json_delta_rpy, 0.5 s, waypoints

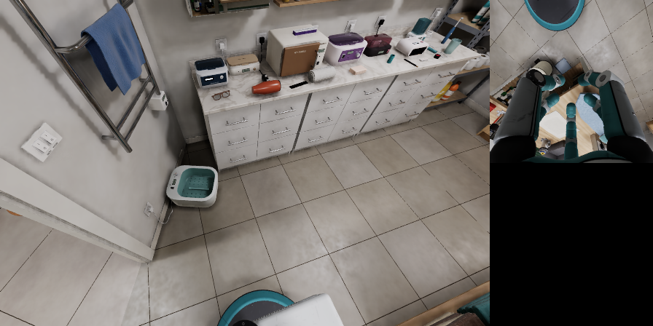R 455 -141 377, 0 0 -100, 100 -3 0, 45, tips 0 -31 147, 29 -10 147, 18 24 146, -18 25 146, -29 -9 146. Base. Head 72 55. Camera -37 254 881, 18 55 -81, 95 -32 0

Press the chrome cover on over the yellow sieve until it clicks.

{"arm": {"position": {"x": 0.5, "y": 0.9, "z": -0.1}, "rotation": {"roll": -0.3, "pitch": 0.0, "yaw": 0.0}, "thumb": {"thumb_x": 0.0, "thumb_y": 0.1, "thumb_z": 0.0}, "index": {"index_x": -0.3, "index_y": 0.3, "index_z": -0.3}, "middle": {"middle_x": 0.3, "middle_y": 0.2, "middle_z": 0.1}, "ring": {"ring_x": -0.3, "ring_y": 0.2, "ring_z": 0.1}, "little": {"little_x": -0.4, "little_y": 0.0, "little_z": 0.1}}, "base": {"forward": 54.5, "left": 73.0, "turn_left": -5.3}, "head": {"pan": -1.0, "tilt": 0.2}}
